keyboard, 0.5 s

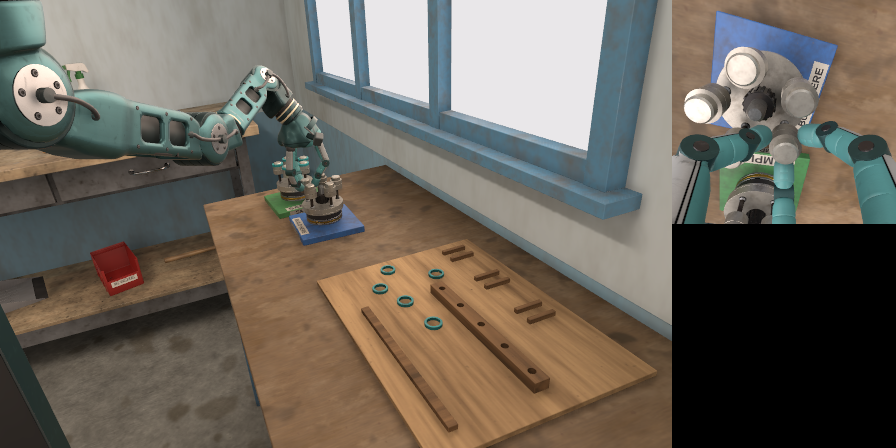R -112 382 1053, 0 100 0, -100 0 -3, 26, tips 0 -21 153, 20 11 153, -18 10 152. Base. Camera 498, -4 43 90, 99 10 0

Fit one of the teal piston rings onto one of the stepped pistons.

> r25 z7 thumb 0 -5 0 index 2 1 0 middle -4 2 0
